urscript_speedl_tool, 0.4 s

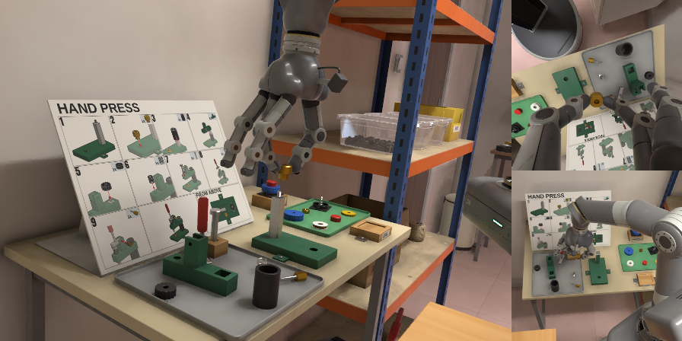R 63 142 770, -4 100 -3, -82 -4 -57, 21, tips 0 -23 175, 30 94 176, 0 21 177, -30 94 176. Camera 343, 2 21 98, 100 -9 0

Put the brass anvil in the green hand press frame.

speedl(in_tool([-0.010, -0.064, 0.000, -0.01, -0.08, 1.73]), a=5)
rq_move(245)
set_thumb([0.000, 0.000, 0.000])
set_index([0.000, 0.000, 0.000])
set_middle([0.000, 0.000, 0.000])
set_ring([0.000, 0.000, 0.000])
